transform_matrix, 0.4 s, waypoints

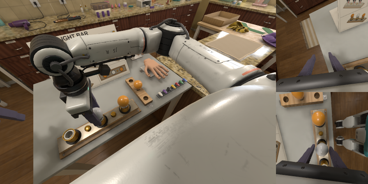R 370 7 965, 0 0 -100, -97 23 0, 62. L 500 278 990, 33 7 -94, -17 -98 -14, 57. Base. Head -32 52. Camera 134 -40 1330, 53 -33 -78, -53 -85 0
right matrix: -0.227 -0.974 0.005 0.370 -0.974 0.227 0.003 0.007 -0.004 -0.004 -1.000 0.965; gripper: 0.062
left matrix: 0.927 -0.172 0.333 0.500 -0.207 -0.975 0.074 0.278 0.312 -0.138 -0.940 0.990; gripper: 0.057
base: 0.000 0.000 0.000
head: -0.561 0.901

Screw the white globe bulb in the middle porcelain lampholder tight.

right matrix: -0.223 -0.975 0.007 0.370 -0.975 0.223 0.002 0.008 -0.003 -0.006 -1.000 0.965; gripper: 0.047
left matrix: 0.925 -0.180 0.336 0.500 -0.212 -0.975 0.062 0.278 0.316 -0.128 -0.940 0.990
